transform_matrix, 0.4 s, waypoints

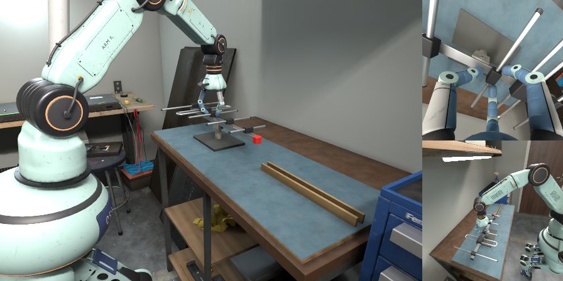R 418 358 131, 1 0 -100, -31 95 0, 41, tips 0 -27 146, 25 15 147, -25 14 147. Base. Camera 215 -677 396, 17 92 -35, 98 -18 0
matrix: -0.951 -0.309 0.005 0.418 -0.309 0.951 0.004 0.358 -0.006 0.002 -1.000 0.131; gripper: 0.041; thumb: 0.000 -0.027 0.146; index: 0.025 0.015 0.147; middle: -0.025 0.014 0.147
base: 0.000 0.000 0.000

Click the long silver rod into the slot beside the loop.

matrix: -0.948 -0.317 0.005 0.406 -0.317 0.948 0.004 0.355 -0.006 0.002 -1.000 0.198; gripper: 0.040; index: 0.024 0.014 0.147; middle: -0.024 0.014 0.146
